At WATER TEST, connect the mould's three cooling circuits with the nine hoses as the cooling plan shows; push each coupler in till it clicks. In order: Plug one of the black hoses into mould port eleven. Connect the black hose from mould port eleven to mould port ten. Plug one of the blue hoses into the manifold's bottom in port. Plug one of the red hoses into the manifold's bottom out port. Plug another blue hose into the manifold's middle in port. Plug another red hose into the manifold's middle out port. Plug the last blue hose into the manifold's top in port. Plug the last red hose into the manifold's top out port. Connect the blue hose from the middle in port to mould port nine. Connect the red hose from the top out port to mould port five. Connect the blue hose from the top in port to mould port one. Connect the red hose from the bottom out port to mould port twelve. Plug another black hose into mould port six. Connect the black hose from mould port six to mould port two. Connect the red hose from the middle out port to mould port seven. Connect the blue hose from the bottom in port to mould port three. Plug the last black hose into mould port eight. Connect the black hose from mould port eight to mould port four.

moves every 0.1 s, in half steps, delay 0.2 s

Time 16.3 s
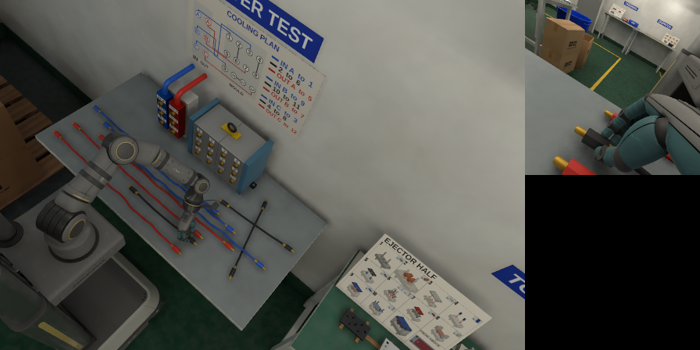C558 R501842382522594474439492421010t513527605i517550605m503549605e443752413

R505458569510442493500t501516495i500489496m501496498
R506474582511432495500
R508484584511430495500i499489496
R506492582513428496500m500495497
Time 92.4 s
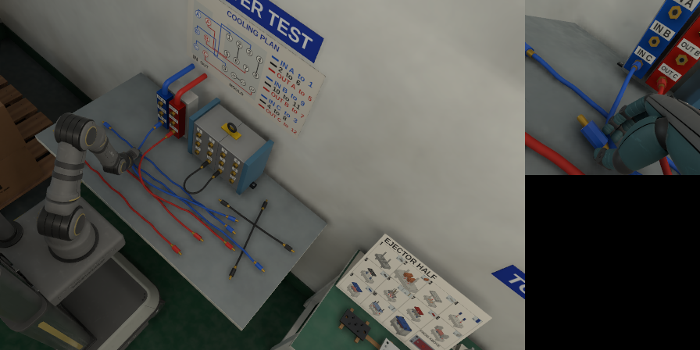C558 R435847461482596521558493581012t512529603i518552605m504556605e420730407

Rm500493498
Rm500493498
hold
Rt503516494m501492498
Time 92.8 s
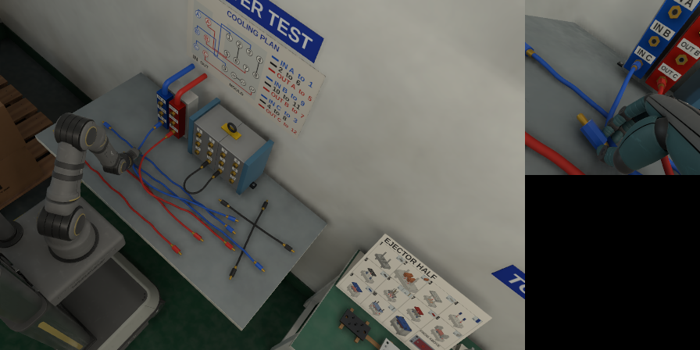C558 R435847461482596521558493581011t512530603i518552605m503555605e420730407

hold
hold
Ri499486495
Rm500492497
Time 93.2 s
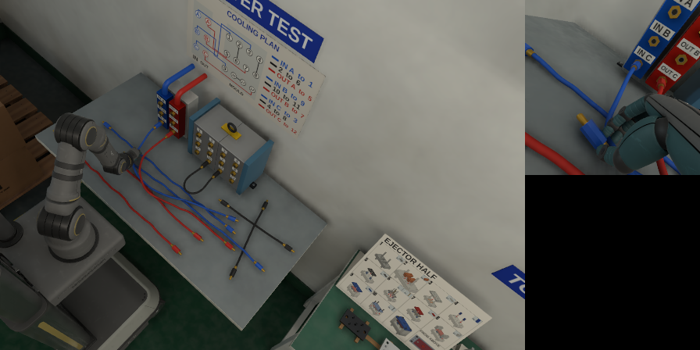C558 R435847461482596521558493581010t513530603i518552605m503555605e420730407

hold
R499492499
R499478499t502517493
R500462500499508501500t502515495i499488496
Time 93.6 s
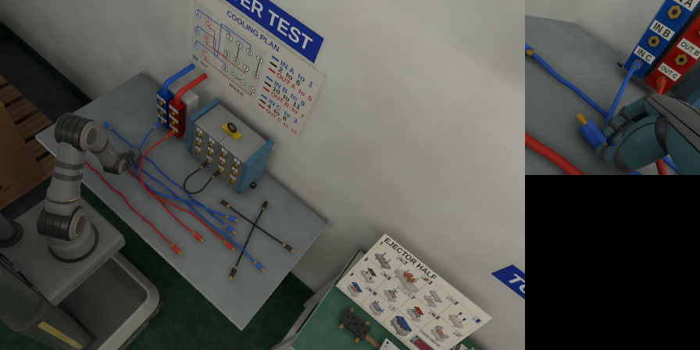C558 R435846462482596521558493581009t513530603i518551605m503554605e420730407

R503454503497522503500t501505498i500496499m501496499
R507448510494540506500t501503499
R510448516491552508500t501501500i500498500
R508454523493556510500t501504499i499497499m500496499
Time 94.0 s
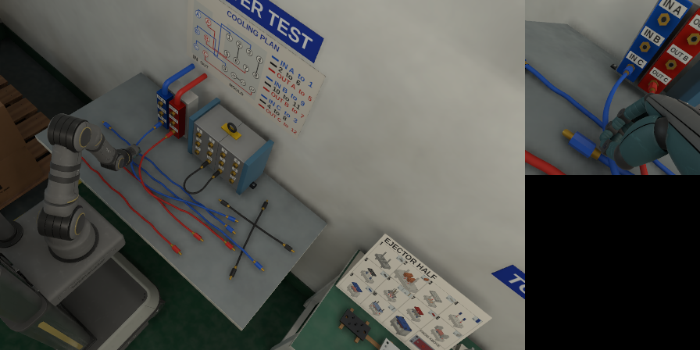C558 R435839462483596521567495574000t513537601i518544603m504551604e415724401

R508464526494556511500t502507498i499496499m500495499
R508474526496554510500t502511496i499494498m500494498
R511474531497556511500t502512495i499494497m501493498e307590518
R509464541498560510500t503513495i499493497e303628516
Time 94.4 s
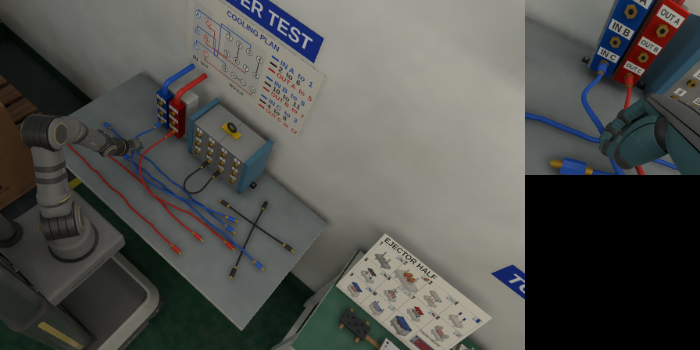C558 R437833465484596522588504547000t512537602i517542603m503550605e398725400

R509456547501564510500e341642516
R512458544501568510500t504513494i500493497m500493497
R516466540501570510500t504513494i500492497m500492497
R517470539503570511500
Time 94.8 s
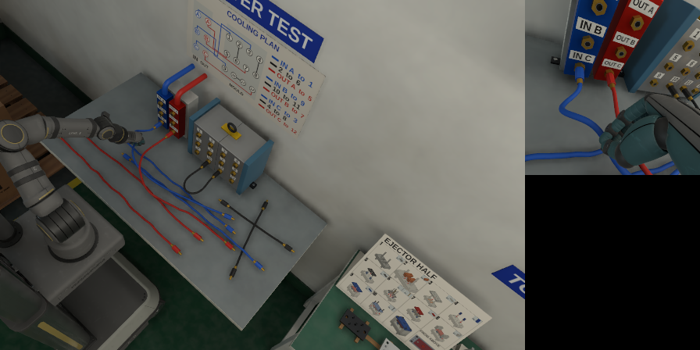C558 R438827473486595527599511512000t511538602i517541603m503550605e370746404

R519474540503570511500m501491496
R522476540504570513500t505513494
R527484543505568511500
R531490545507564510500t505511495m500491496
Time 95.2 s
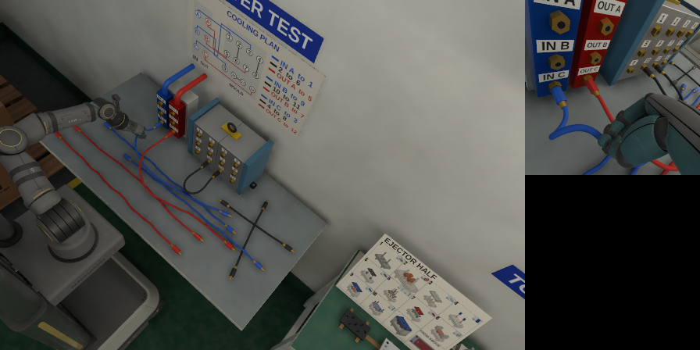C558 R441822480492594533594518470000t510539601i518538602m504550606e371758411

R534496545508554509500t504505499i499500500m500493498
R536498543507542507500t504501500i499502501m500495498
R534500539504526504500
R532500536t504502500i500502501m500494498
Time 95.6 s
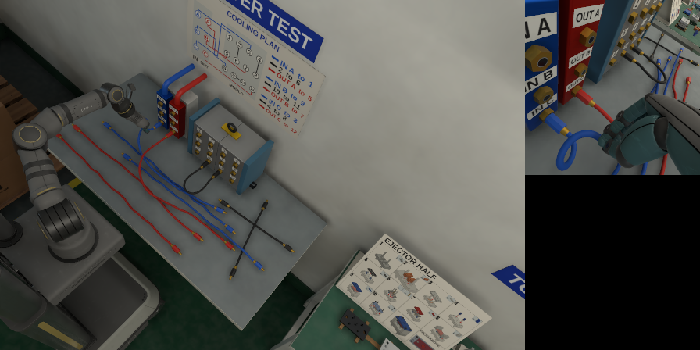C558 R447820488500592538577525441000t510539602i517538602m503550606e381764419

R523500525
R512500513
Rt505505499i500500501
Ri500499500m500496498
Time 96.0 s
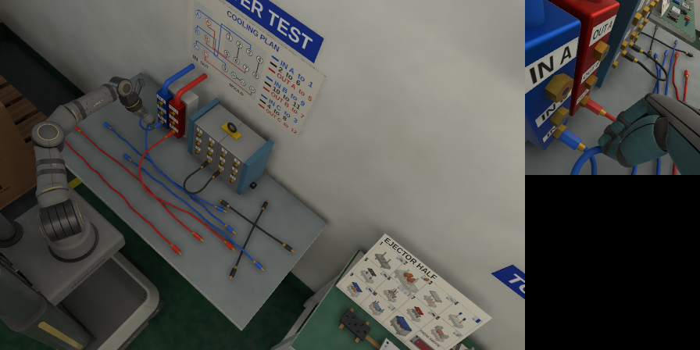C558 R451820493501592538573525437000t509538602i517539603m503548606e389766423

Rt505506498i500497499m501496498
Rt505509497i500495498m501494498
Rt505511495i499495497m501494497
Rt505512495i499494497m500493497
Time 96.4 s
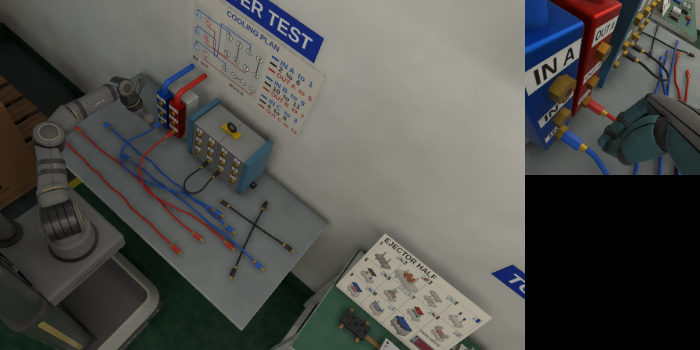C558 R451821493501592539573526437000t509540602i517538603m504546605e389766423

Rt505514493i499492496m500492496
Rt505510496i500495498m500494497
Rt504501500i501501501m500497499
Rt503495501i501505502m500499499
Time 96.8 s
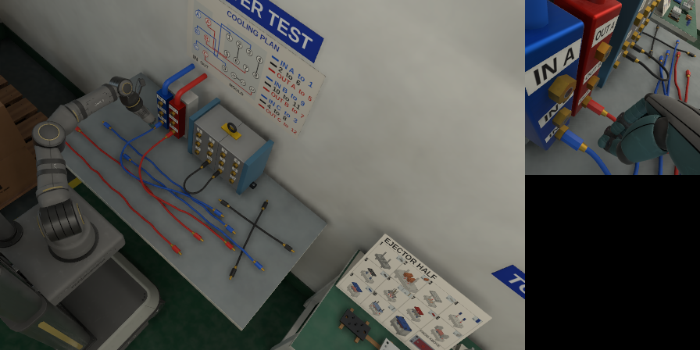C558 R451821493501592539573526437000t509541602i517537603m503546605e389766423

R497500489499492499500t503494501i501506502m500501500
R491504473497480497500t502489502i502511503m500506500
R486506456496464496500t502484502i502516502m500510500
R483508447493450493500t502484501i502515501m500510500
R484508446493438490500t501490501i500510500m500507500
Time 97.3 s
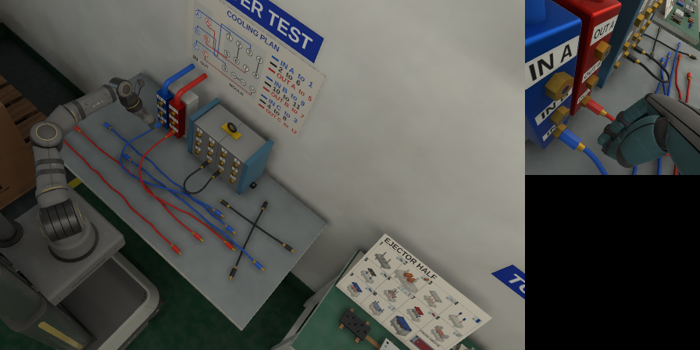C558 R450821491499593538578524442001t511534603i519545605m503549605e384764420

R483510447493432487500i499505500
R484510449495430486500e456448451
R483508450495428486500t501500501i498500500e473436451
R484508452498428486500t501500500e497420453
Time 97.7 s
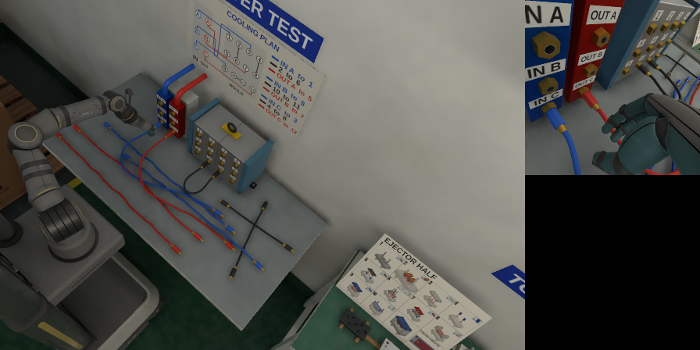C558 R447823481491594533595518475024t512521604i519557606m503558605e374755412

R486508453499428487500
R487508454500430486500
R490510457502436487500
R488512459500442489500
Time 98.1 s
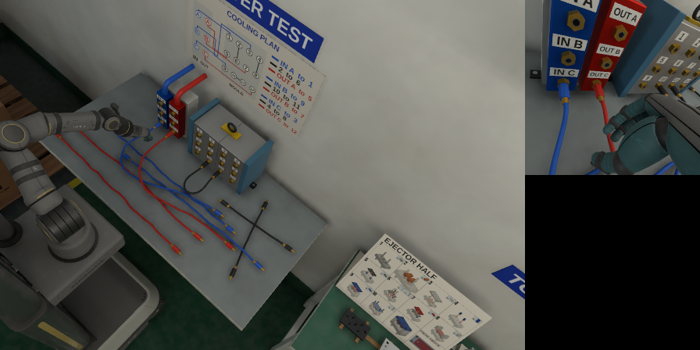C558 R443824473486595527598509518024t513521604i517557606m503558605e377738404

R491508464502448490500
R489502471504452490500e651438453
R489500477506452492500e616466459
R488514476507448493500e591488477
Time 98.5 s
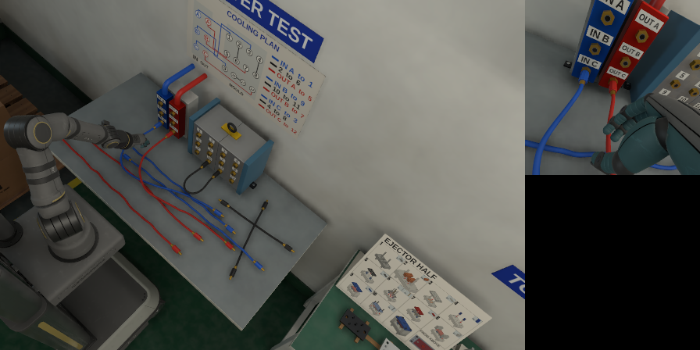C558 R441827465484596522586503551024t513521604i517557606m503558605e405720396

R489530474507446493500e585502491
R491540479507452496500e573514507
R492544486504462499500
R496534493503478500500
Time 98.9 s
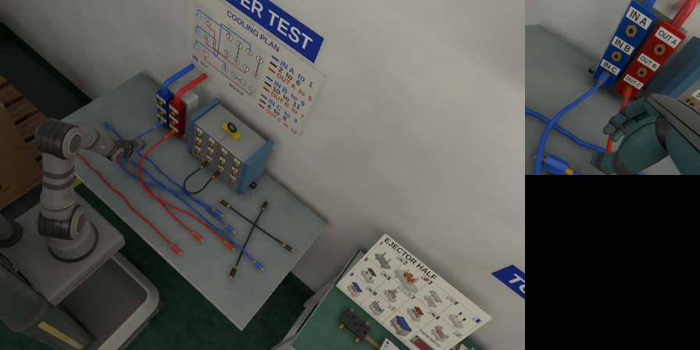C558 R439830461484596521566495575024t513521604i517557606m503558605e420719393

R499520496501490501500
hold
hold
hold
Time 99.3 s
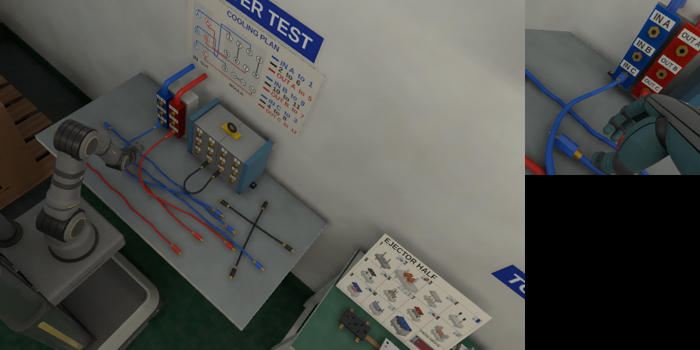C558 R438835459482596520555493583024t513521604i517557606m503558605e425722395

R487512510500504500500
R474526519500506500500
R470538520500508500500
R481540515500508500500
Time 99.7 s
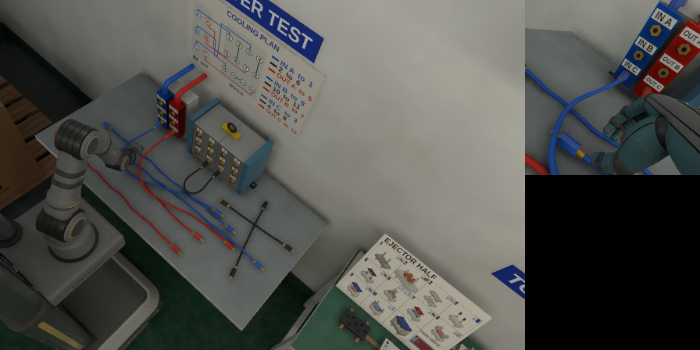C558 R436837461482596521557493582024t513521604i517557606m503558605e424723398

R490538507
R497534503
R499528501
R501520499
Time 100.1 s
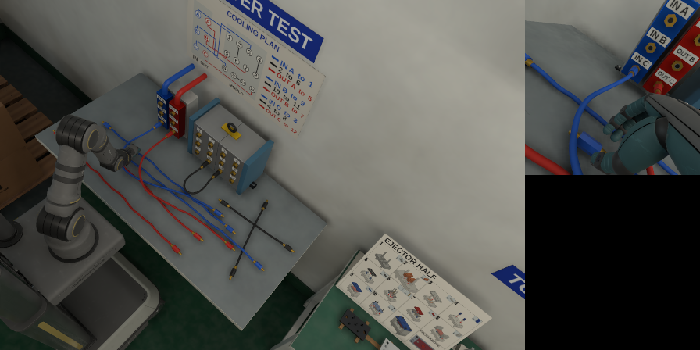C558 R433844463482596521560493580024t513521604i517557606m503558605e422728405

R501512499
hold
hold
hold
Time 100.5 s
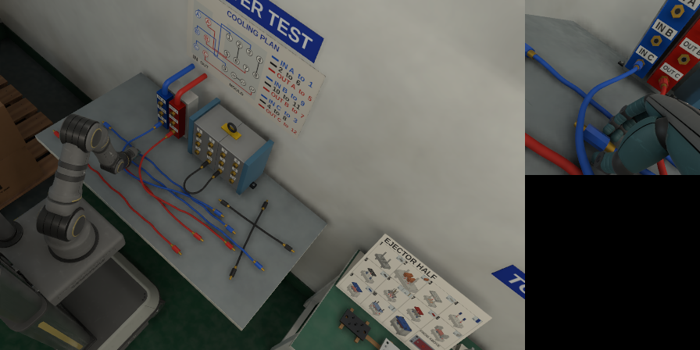C558 R433847463483596521560493580024t513521604i517557606m503558605e423730407

Rt500505500i500493500m500495500
hold
Ri500493499m500495500
Rt500502500i500494499m500494499
Rt500499500i500498500m500494500
Ri500499500
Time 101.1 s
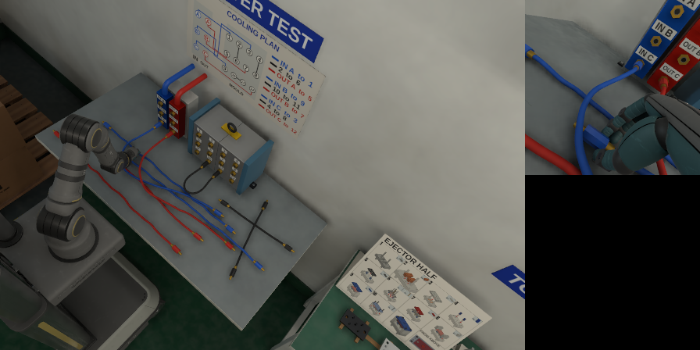C558 R434847463483596521560493580016t513524605i517552606m503554606e423730407

R500500500m500495500
Rm500494500
Rm500494499
Rm500494499
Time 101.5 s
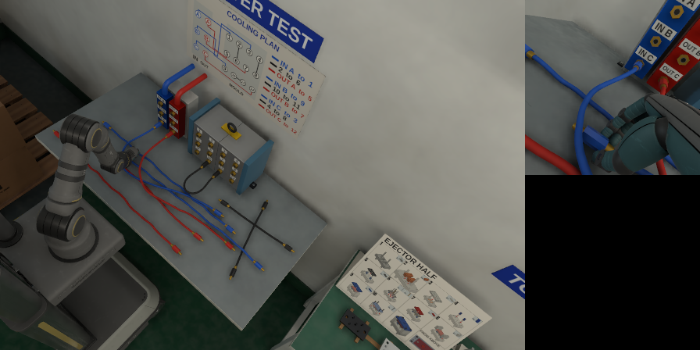C558 R434847463483596521560493580015t512522605i517551606m503550606e423730407

Rt500505499i500496499m500497499
Rt501514497i500490497m500496498
Rt502521493i500486495m501494497
Rt503523492i499485494m501493496
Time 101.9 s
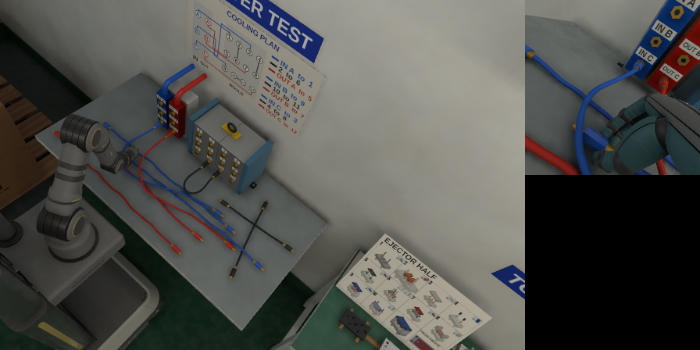C558 R434847463483596521560493580013t512523605i517550606m503547606e423730407

Rt503523492i499485494m501491496
hold
R507500493i499484494
R519496485
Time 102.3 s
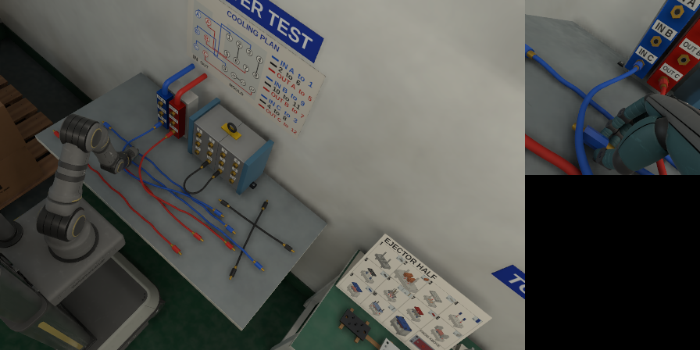C558 R434847463483596521560493580010t513525604i518549606m504547605e423730407

R526482481500502500500
R524460485499506501500t502521493i497486494
R516446496497516503500t502518495i498488496m500493497
R510440504496532504500
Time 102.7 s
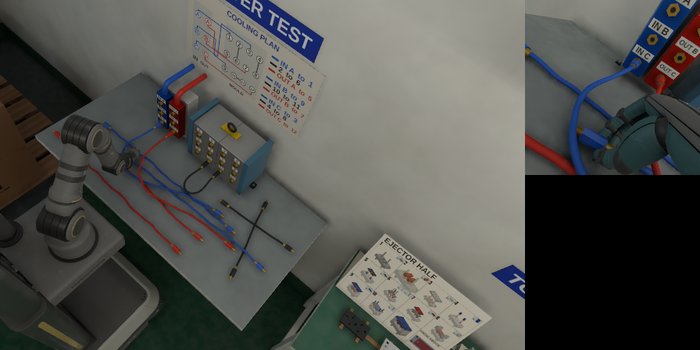C558 R436845460483596521560493580010t512525605i519548606m504546606e424728403

R505446514493546507500m500493497
R505454523494554508500t502520494i498486495m500492497
R505462526493554510500t503523492i498484494m500490496
R504472524497546508500t503526490i498483492m500489495
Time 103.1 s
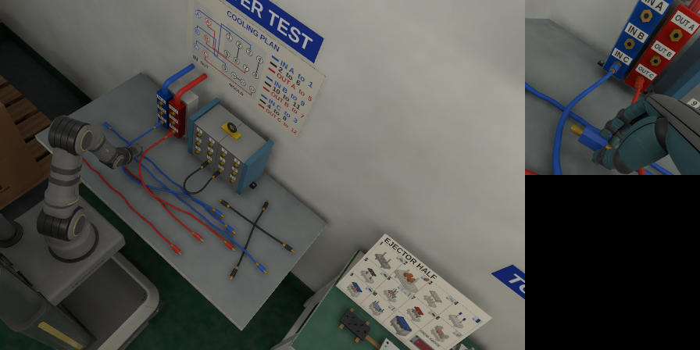C558 R438836461484596522575497566010t512524605i519548606m504546606e415722398

R501488516496534507500e396522516
R504502507494526506500t503524491i498485493m501490495e358554525
R504488516500520503500t504525491i497484493e330580518
R501476524504520502500t504526490i497484493
